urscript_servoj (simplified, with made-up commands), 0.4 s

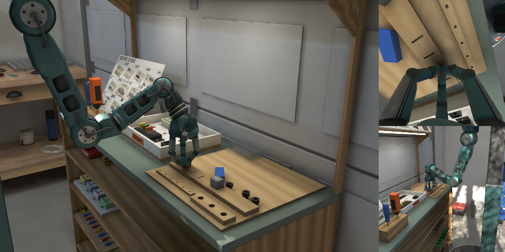R joints 9 11 108 -30 -91 -137, 457 -115 887, 0 -1 -100, -50 86 0, 4, tips 0 -11 152, 7 4 150, -10 6 152. Torso joints 715. Base. Camera -148 -1057 1389, 52 79 -32, 83 -56 -1
servoj([0.1506, 0.1936, 1.8830, -0.5310, -1.5886, -2.3963])
rq_move(249)
set_thumb([0.000, -0.011, 0.152])
set_index([0.007, 0.004, 0.150])
set_middle([-0.010, 0.006, 0.152])
set_torso([0.715])
set_base([0.000, 0.000, 0.0000])

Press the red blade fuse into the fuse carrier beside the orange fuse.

servoj([0.0597, 0.2480, 1.9750, -0.5825, -1.7510, -2.4076])
rq_move(235)
set_thumb([0.000, 0.009, 0.139])
set_index([-0.013, -0.008, 0.135])
set_middle([0.015, -0.009, 0.133])
set_base([0.000, 0.000, 0.0002])
